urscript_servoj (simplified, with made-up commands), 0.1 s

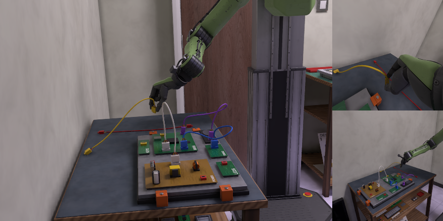R joints -2 45 78 -97 145, 313 -621 906, 16 -40 -90, -81 -58 11, 3, tips 8 35 123, 16 61 125, 6 45 63, -10 43 56. Torso joints 838. Base. Camera 1671 -613 1271, -96 3 -27, 4 100 -5
servoj([-0.0415, 0.7837, 1.3566, -1.6925, 2.5229])
rq_move(246)
set_thumb([0.008, 0.035, 0.123])
set_index([0.016, 0.061, 0.125])
set_middle([0.006, 0.045, 0.063])
set_ring([-0.010, 0.043, 0.056])
set_torso([0.838])
set_base([0.000, 0.000, 0.0000])

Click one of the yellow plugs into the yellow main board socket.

servoj([-0.1600, 0.8079, 1.4856, -1.4413, 2.4222])
rq_move(255)
set_thumb([0.013, 0.060, 0.113])
set_index([0.020, 0.035, 0.114])
set_base([0.000, 0.000, -0.0001])
